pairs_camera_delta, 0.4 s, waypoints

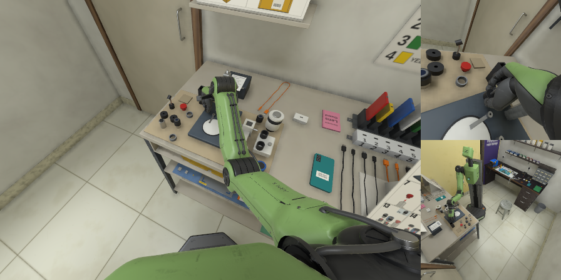R -14 -149 766, -7 55 84, -28 -82 51, 17, tips 15 30 124, 23 62 125, 7 63 125, -10 43 55. Base. Camera 603, 0 -58 -82

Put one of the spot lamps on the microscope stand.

position x=+0 y=+1 z=+5 rotation rx=+0.3 ry=+0.0 rz=+0.1 grip=-14 thumb thumb_x=+2 thumb_y=+18 thumb_z=-6 index index_x=-2 index_y=-10 index_z=-4 middle middle_x=-1 middle_y=-7 middle_z=-2 ring ring_x=+0 ring_y=-1 ring_z=+1 | base forward=+0 left=+0 turn_left=-0.1
